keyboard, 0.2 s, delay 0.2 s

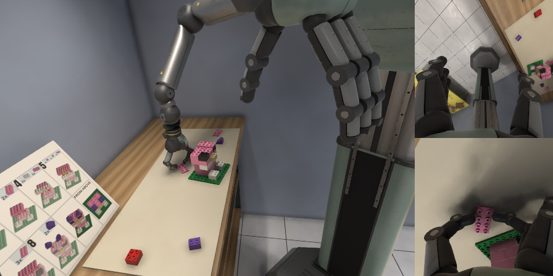R -174 541 808, 0 100 1, 75 -1 66, 27, tips 0 -24 129, 23 103 129, 0 22 130, -23 102 129. L 91 103 263, 0 100 0, -61 0 79, 126, tips 0 76 145, 23 -74 147, 0 -74 147, -23 -74 147. Base. Camera 555, -5 46 88, 99 11 0

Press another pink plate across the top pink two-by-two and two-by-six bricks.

R> x11 thumb 0 1 0 middle 0 -2 0
